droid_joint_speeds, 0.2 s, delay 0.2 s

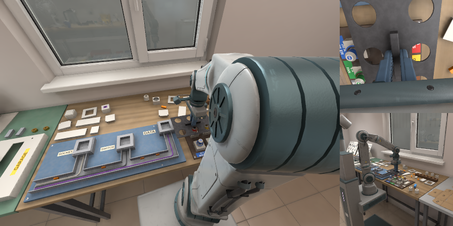R joints 27 -8 6 129 1 59 72, 347 -107 95, 0 1 -100, 100 -7 0, 11. Torso joints 355. Base. Camera 1 125 550, 68 -22 -70, -31 -95 0

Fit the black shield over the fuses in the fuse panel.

[0.16, -0.02, -0.28, 0.11, -0.06, -0.10, -0.43, 1.00, 0.000, 0.000, 0.000, 0.00]
